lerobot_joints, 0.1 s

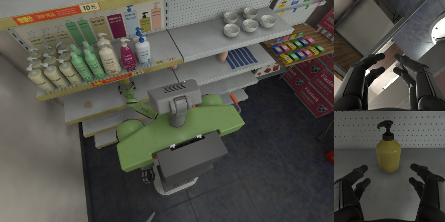R joints -46 24 19 62 -33 -67 162, 672 172 790, 93 1 -38, 2 -100 1, 96, tips 18 -56 146, 18 56 147, -18 56 147, -18 -56 147. L joints 1 -19 8 46 107 151 -112, -67 235 452, -97 14 -19, 4 -71 -71, 20, tips 18 18 146, 18 -18 147, -18 -18 147, -18 18 147. Torso joints 515. Base. Camera -208 134 1863, 44 -16 -88, -35 -94 0
{"right_j1.pos": -45.5, "right_j2.pos": 23.5, "right_j3.pos": 18.9, "right_j4.pos": 61.6, "right_j5.pos": -32.9, "right_j6.pos": -66.7, "right_j7.pos": 162.4, "right_grip.pos": 76, "right_thumb_x.pos": 18.2, "right_thumb_y.pos": -56.0, "right_thumb_z.pos": 146.4, "right_index_x.pos": 18.4, "right_index_y.pos": 55.7, "right_index_z.pos": 147.0, "right_middle_x.pos": -18.4, "right_middle_y.pos": 55.6, "right_middle_z.pos": 146.6, "right_ring_x.pos": -18.4, "right_ring_y.pos": -55.7, "right_ring_z.pos": 146.9, "left_j1.pos": 1.1, "left_j2.pos": -18.7, "left_j3.pos": 7.7, "left_j4.pos": 46.3, "left_j5.pos": 107.4, "left_j6.pos": 151.0, "left_j7.pos": -112.4, "left_grip.pos": 16, "left_thumb_x.pos": 18.4, "left_thumb_y.pos": 17.7, "left_thumb_z.pos": 146.3, "left_index_x.pos": 18.4, "left_index_y.pos": -17.9, "left_index_z.pos": 146.7, "left_middle_x.pos": -18.4, "left_middle_y.pos": -17.9, "left_middle_z.pos": 146.5, "left_ring_x.pos": -18.4, "left_ring_y.pos": 17.7, "left_ring_z.pos": 146.5, "t1.pos": 514.7, "forward.pos": 0.0, "left.pos": 0.0, "turn_left.pos": 0.0}

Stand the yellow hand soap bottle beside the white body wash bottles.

{"right_j1.pos": -43.1, "right_j2.pos": 32.7, "right_j3.pos": 14.1, "right_j4.pos": 52.3, "right_j5.pos": -36.5, "right_j6.pos": -61.7, "right_j7.pos": 164.9, "right_grip.pos": 76, "right_thumb_x.pos": 18.2, "right_thumb_y.pos": -56.2, "right_thumb_z.pos": 146.4, "right_index_x.pos": 18.4, "right_index_y.pos": 56.1, "right_index_z.pos": 146.9, "right_middle_x.pos": -18.4, "right_middle_y.pos": 56.0, "right_middle_z.pos": 146.6, "right_ring_x.pos": -18.4, "right_ring_y.pos": -56.1, "right_ring_z.pos": 146.9, "left_j1.pos": 1.0, "left_j2.pos": -18.8, "left_j3.pos": 7.8, "left_j4.pos": 46.4, "left_j5.pos": 107.4, "left_j6.pos": 151.0, "left_j7.pos": -112.4, "left_grip.pos": 15, "left_thumb_x.pos": 18.4, "left_thumb_y.pos": 17.6, "left_thumb_z.pos": 146.3, "left_index_x.pos": 18.4, "left_index_y.pos": -17.4, "left_index_z.pos": 146.2, "left_middle_x.pos": -18.4, "left_middle_y.pos": -18.3, "left_middle_z.pos": 146.6, "left_ring_x.pos": -18.4, "left_ring_y.pos": 17.6, "left_ring_z.pos": 146.2, "t1.pos": 514.7, "forward.pos": -0.1, "left.pos": 0.0, "turn_left.pos": 0.0}
